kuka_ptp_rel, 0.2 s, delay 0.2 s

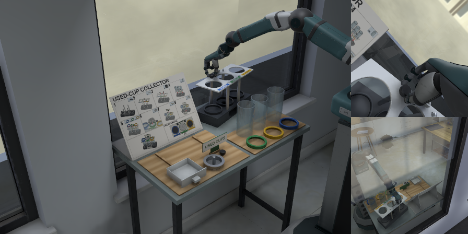R joints 85 59 62 22 0, 134 -744 225, 0 0 -100, 8 -100 0, 3, tips 2 33 124, 27 58 125, 7 45 70. Torso joints 734. Base. Camera 1557 540 1077, -58 -64 -50, -73 68 -3

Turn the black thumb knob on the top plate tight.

PTP_REL {A1 0.04, A2 -0.08, A3 0.12, A4 -0.06, A5 -0.01}
GRIP(0.0)
SET_thumb({thumb_x 1.0, thumb_y 1.0, thumb_z -1.4})
SET_index({index_x -1.6, index_y -0.8, index_z 0.0})
